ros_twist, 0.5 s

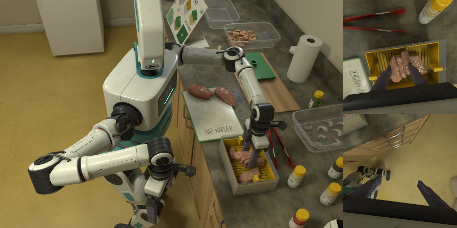R 269 -395 159, 0 0 -100, 0 -100 0, 128. L 508 -39 55, 0 0 -100, 48 -88 0, 59. Base. Camera 451 -846 1048, -23 66 -71, 94 34 2

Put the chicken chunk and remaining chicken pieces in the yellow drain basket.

right_twist: {linear: {x: 0.000, y: 0.000, z: 0.000}, angular: {x: 0.00, y: 0.00, z: 0.00}}
right_gripper: {position: 0.128}
left_twist: {linear: {x: 0.000, y: 0.000, z: -0.044}, angular: {x: 0.00, y: 0.00, z: 0.00}}
left_gripper: {position: 0.088}
cmd_vel: {linear: {x: 0.000, y: 0.000}, angular: {z: 0.000}}
